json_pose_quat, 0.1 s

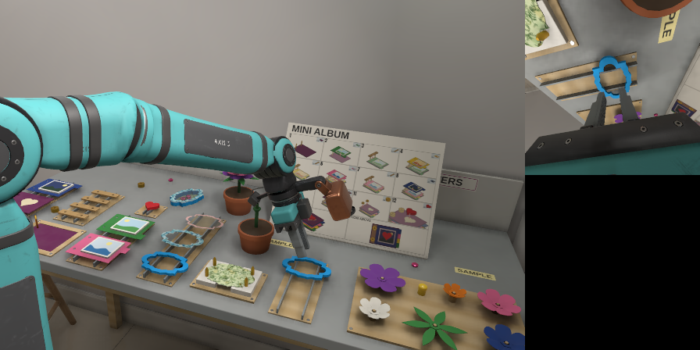R 484 -390 72, -8 -37 -92, 98 -20 0, 24. Camera -315 -360 595, 91 8 -40, 11 -99 5
{"arm": {"position": [0.484, -0.390, 0.072], "rotation": [0.122, 0.760, 0.620, -0.151], "gripper": 0.024}}

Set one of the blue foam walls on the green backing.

{"arm": {"position": [0.486, -0.394, 0.071], "rotation": [0.124, 0.760, 0.620, -0.152]}}
